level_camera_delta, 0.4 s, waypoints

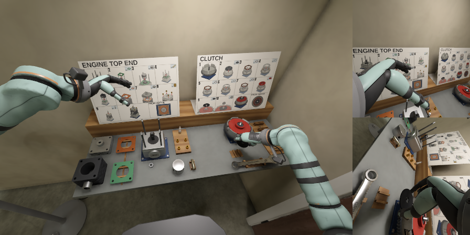R 317 532 362, 13 92 37, -92 -2 39, 34, tips 13 6 105, 13 69 105, 5 36 58. L -153 252 356, 76 62 17, 18 5 -98, 81, tips 13 10 103, 18 -89 104, 3 -89 105. Base. Camera 1447, 1 71 70, 100 -1 0

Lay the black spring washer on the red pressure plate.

R515465566500500500485t500503500i500497500m500500501 L500500501500500500500 B500500500
